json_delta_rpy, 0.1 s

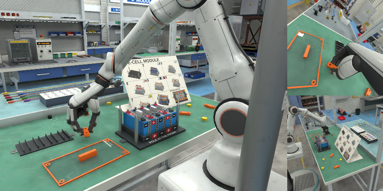R 560 252 49, 0 0 -100, 28 96 0, 14, tips 21 48 177, 33 83 178, 10 84 178, -14 58 85, -30 58 77. Base. Camera -211 521 438, 77 -56 -30, -58 -81 1

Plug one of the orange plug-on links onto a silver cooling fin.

{"arm": {"position": {"x": 3.2, "y": -16.4, "z": 7.3}, "rotation": {"roll": 0.4, "pitch": -0.4, "yaw": -4.1}, "grip": 0.00, "ring": {"ring_x": 0.1, "ring_y": 0.5, "ring_z": -2.3}, "little": {"little_x": -0.4, "little_y": 0.7, "little_z": -1.8}}}
